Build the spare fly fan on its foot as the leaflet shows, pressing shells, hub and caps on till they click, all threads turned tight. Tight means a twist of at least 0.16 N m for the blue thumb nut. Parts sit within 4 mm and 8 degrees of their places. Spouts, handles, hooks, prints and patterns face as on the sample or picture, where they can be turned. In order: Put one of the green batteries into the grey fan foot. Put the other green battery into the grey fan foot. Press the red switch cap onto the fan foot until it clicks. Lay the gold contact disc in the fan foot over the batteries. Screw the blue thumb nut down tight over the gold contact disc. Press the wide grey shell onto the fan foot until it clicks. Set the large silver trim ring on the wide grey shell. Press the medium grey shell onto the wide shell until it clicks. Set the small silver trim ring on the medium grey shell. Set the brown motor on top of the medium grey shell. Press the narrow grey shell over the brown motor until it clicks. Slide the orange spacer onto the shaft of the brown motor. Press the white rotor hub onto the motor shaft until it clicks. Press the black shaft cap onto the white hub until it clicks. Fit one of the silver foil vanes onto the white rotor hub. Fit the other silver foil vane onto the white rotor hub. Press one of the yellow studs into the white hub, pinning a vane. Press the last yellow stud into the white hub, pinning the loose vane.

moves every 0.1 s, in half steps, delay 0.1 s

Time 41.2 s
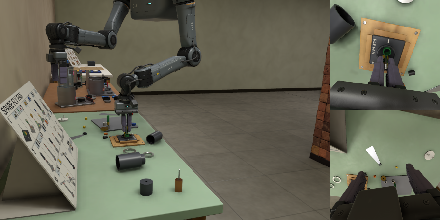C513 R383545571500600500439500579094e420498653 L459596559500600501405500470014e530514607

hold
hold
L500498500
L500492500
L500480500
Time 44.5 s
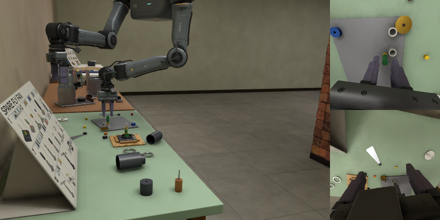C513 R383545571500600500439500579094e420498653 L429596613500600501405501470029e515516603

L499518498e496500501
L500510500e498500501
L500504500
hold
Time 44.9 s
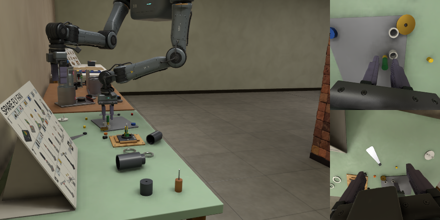C513 R383545571500600500439500579094e420498653 L429599613500600500405500470029e514516603

hold
L500500500498500501471
hold
L500500500500500500500
hold
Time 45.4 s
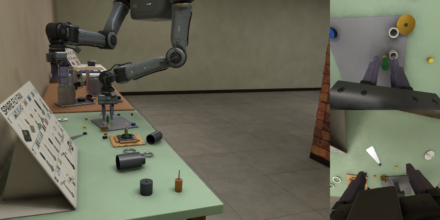C513 R383545571500600500439500579094e420498653 L429599613500600500405500470019e514516603

hold
hold
L500498500
L500492500
L502482499
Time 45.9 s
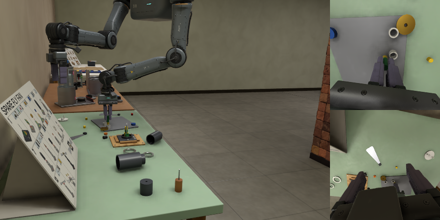C513 R383545571500600500439500579094e420498653 L429598613500600500405500470012e515516603

L501472497
L507464489
L512460475
L523462456
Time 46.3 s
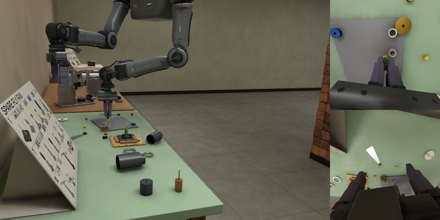C513 R383545571500600500439500579094e420498653 L430591611500600500405500470012e518516602

L533466438
L542470426
L546474418
L546476414
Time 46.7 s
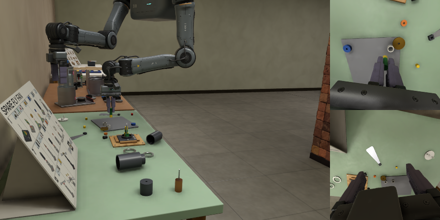C513 R383545571500600500439500579094e420498653 L437584597500600500405500470012e528515604

L546476414
L546476414
L546476414
L546478414
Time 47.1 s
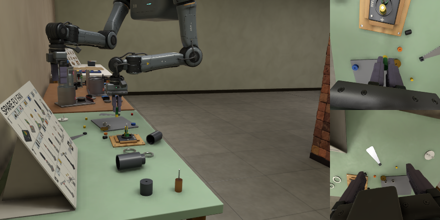C513 R383545571500600500439500579094e420498653 L448579578500600500405500470012e532514610

L547484416
L543492422
L535500431
L528504446
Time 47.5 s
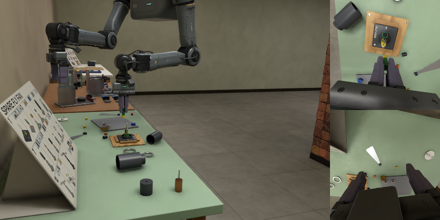C513 R383545571500600500439500579094e420498653 L458576560500600500405500470012e528514614

L518506466
L509506484
hold
L499500498
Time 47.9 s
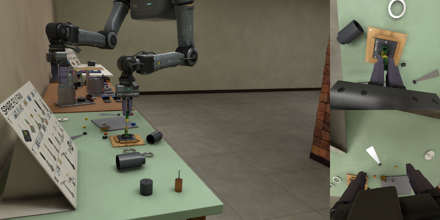C513 R383545571500600500439500579094e420498653 L461577553500600500405500470012e527514614

hold
hold
L500512500
L500528500
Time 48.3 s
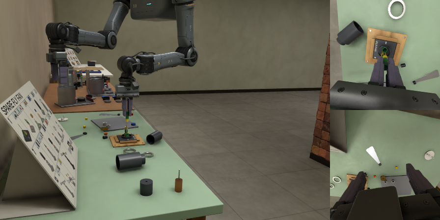C513 R383545571500600500439500579094e420498653 L461578553500600500405500470012e527514613

L500544500
L500554500
L500548500
L500536500e501500496
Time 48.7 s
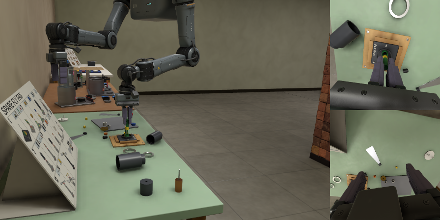C513 R383545571500600500439500579094e420498653 L461588553500600500405500470012e529515609

L500526500e498500501
L501520502e501500496
L502520499
L502520499
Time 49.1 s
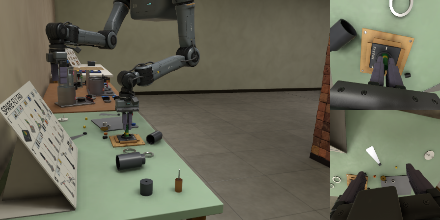C513 R383545571500600500439500579094e420498653 L461594553500600500405500470012e528515608

L498514501
L498508501
L500504500
hold
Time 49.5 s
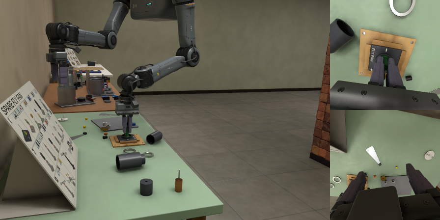C513 R383545571500600500439500579094e420498653 L461596553500600500405500470012e528515607

hold
L500502500500500500517
hold
hold
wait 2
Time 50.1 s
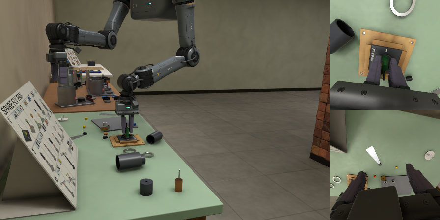C513 R383545571500600500439500579094e420498653 L461596553500600500405500470029e528515607

hold
L500496500
L500490500
L501482502
L501470502
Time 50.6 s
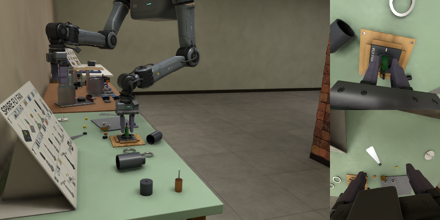C513 R383545571500600500439500579094e420498653 L461595553500600500405500470029e528515608

L501458502
L501452502
L499456515
L497466535
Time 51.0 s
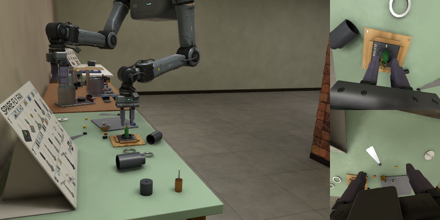C513 R383545571500600500439500579094e420498653 L461585554500600500405500470029e529514612

L497480558
L496496580
L494506593
L494512599
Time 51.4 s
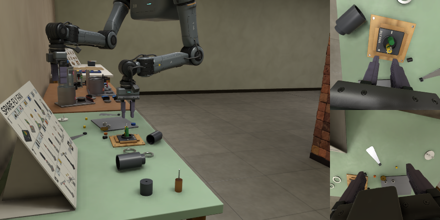C513 R383545571500600500439500579094e420498653 L460582568500600500405500470029e538512614

L493514602
L493514602
L494514604
L492516604
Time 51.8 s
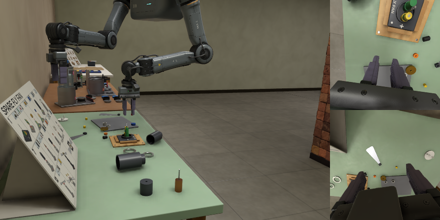C513 R383545571500600500439500579094e420498653 L459585591500600499405500470029e546510606

L491516603
L493514602
L494514604
L494514606
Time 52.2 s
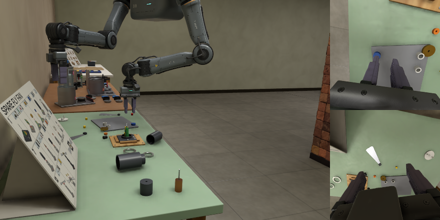C513 R383545571500600500439500579094e420498653 L457588614500600499405500469029e543511597

L493514606
L492514604
L494514604e452512521
L494514604e452510534
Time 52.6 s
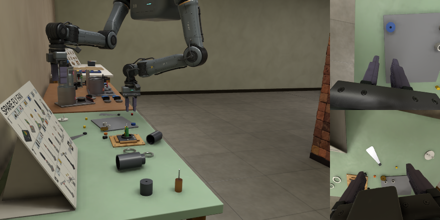C513 R383545571500600500439500579094e420498653 L456592636500600499405500470029e532514597

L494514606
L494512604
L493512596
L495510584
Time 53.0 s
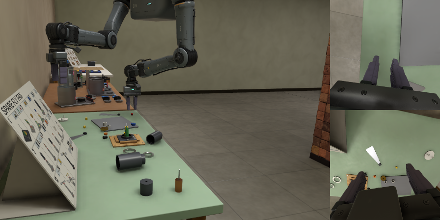C513 R383545571500600500439500579094e420498653 L455595659500600500405500470029e521515607

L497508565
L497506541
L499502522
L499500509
